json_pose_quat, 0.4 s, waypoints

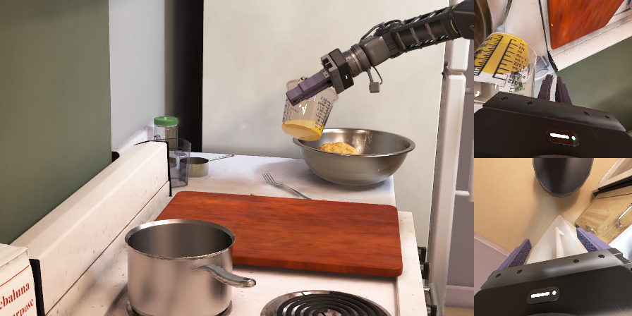R 433 -197 1068, 0 0 -100, 0 100 0, 110. L 576 467 1154, 49 70 -52, -39 70 60, 12. Camera -717 1766 1481, 73 -64 -25, -65 -76 2
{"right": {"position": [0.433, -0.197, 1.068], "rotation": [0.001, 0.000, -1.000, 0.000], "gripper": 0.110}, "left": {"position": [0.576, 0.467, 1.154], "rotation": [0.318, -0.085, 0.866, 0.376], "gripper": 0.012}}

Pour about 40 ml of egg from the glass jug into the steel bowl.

{"right": {"position": [0.433, -0.198, 1.068], "rotation": [0.000, 0.000, -1.000, 0.000]}, "left": {"position": [0.564, 0.420, 1.171], "rotation": [0.308, 0.033, 0.851, 0.423], "gripper": 0.000}}
